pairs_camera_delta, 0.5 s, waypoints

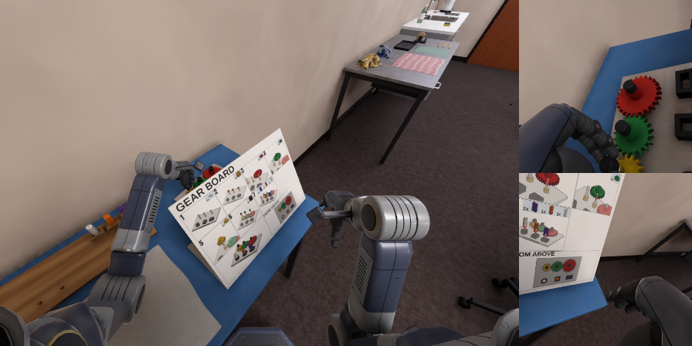R 183 129 525, 0 70 72, 0 -72 70, 96, tips 15 -12 123, 21 106 124, 4 106 125, -13 107 122, -28 104 102. L -260 43 732, 0 70 72, 9 71 -69, 11, tips 14 -35 124, 24 -59 125, 6 -62 126, -10 -43 56, -22 -42 51. Base. Head 0 46. Camera 1477, 0 -70 -72

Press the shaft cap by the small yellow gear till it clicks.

R: position x=+0 y=+0 z=+0 | L: position x=+1 y=+7 z=+6 rotation rx=-0.1 ry=+0.0 rz=+0.7 grip=-11 thumb thumb_x=+0 thumb_y=-10 thumb_z=-3 index index_x=-1 index_y=+4 index_z=-1 middle middle_x=+0 middle_y=+7 middle_z=-3 ring ring_x=+0 ring_y=+0 ring_z=+0 little little_x=+0 little_y=+0 little_z=+0 | base forward=+0 left=+0 turn_left=+0.0
